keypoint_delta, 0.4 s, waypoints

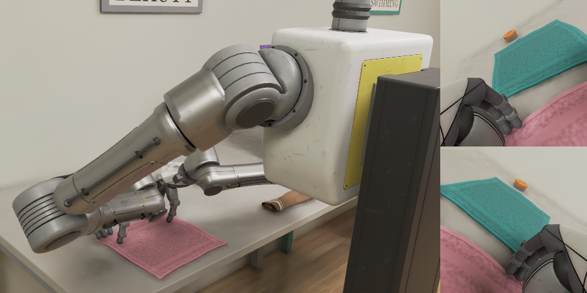R -124 649 1316, -8 100 -4, -76 -3 65, 34, tips 15 26 134, 25 76 135, 7 77 135, -11 75 132. L -239 649 1180, 3 100 8, 79 3 -61, 34, tips 15 -26 134, 25 -76 135, 7 -76 135, -11 -77 131. Base. Camera 667, 2 31 95, 100 -7 0

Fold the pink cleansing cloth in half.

R504501497475499522525501478t504534488i498479495m500488497r500494500 L504502497472499521526500480t504463487i498521493m499511497r500506500 B500500500
